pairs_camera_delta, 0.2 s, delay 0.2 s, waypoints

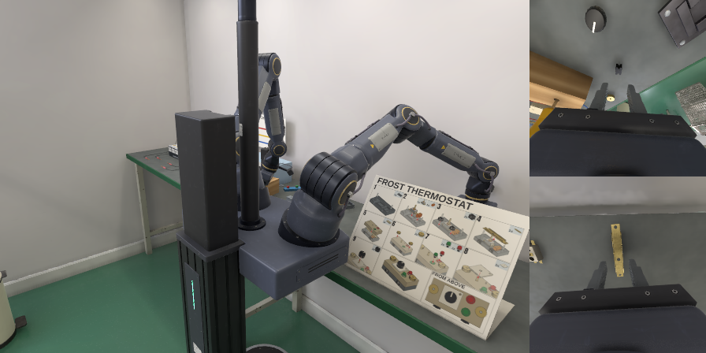R 675 190 1156, 0 95 31, 68 23 -70, 40. L -22 75 1482, -33 87 37, -21 31 -93, 35. Base. Camera 612, 0 -95 -31

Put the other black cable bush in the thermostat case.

R: position x=+0 y=+0 z=+0 rotation rx=+0.0 ry=+0.1 rz=+0.0 | L: position x=-1 y=+12 z=+4 rotation rx=+0.1 ry=-0.5 rz=-0.4 | base forward=+0 left=+0 turn_left=+0.0
